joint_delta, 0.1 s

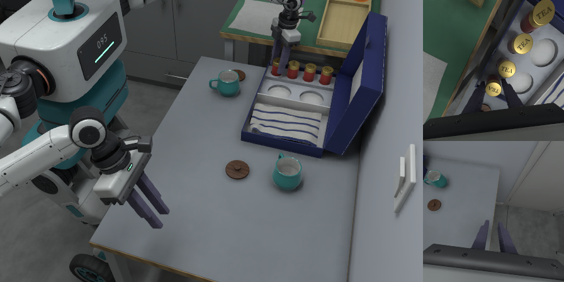R joints 79 79 -59 122 -97 90 41, 451 -360 219, 42 1 -91, 0 -100 -1, 26. L joints 95 47 -114 47 -70 83 35, 547 472 60, -8 -6 -99, 62 -78 0, 46. Torso joints 314. Base. Camera 717 -773 945, -23 65 -72, 95 32 -1

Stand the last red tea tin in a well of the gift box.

L500500500501500499501502 B500500500
